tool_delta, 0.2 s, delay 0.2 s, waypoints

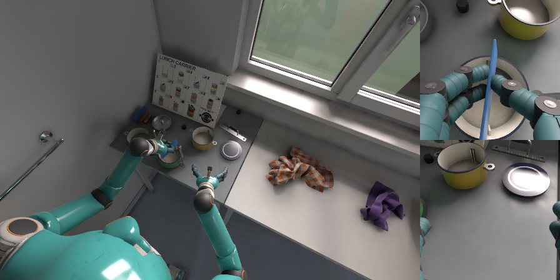R 30 875 396, 12 57 81, 99 0 -14, 126, tips 0 -75 145, 12 73 146, -12 73 147. L -163 880 515, 34 80 50, 84 -2 -54, 0, tips 0 8 145, 12 -7 146, -12 -7 146. Base. Camera 997, 3 85 53, 100 -4 0

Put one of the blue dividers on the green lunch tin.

R500500500499500501500t500500500i500500500m500500500 L497500500500500500500t500489494i500509496m500508496 B500500500
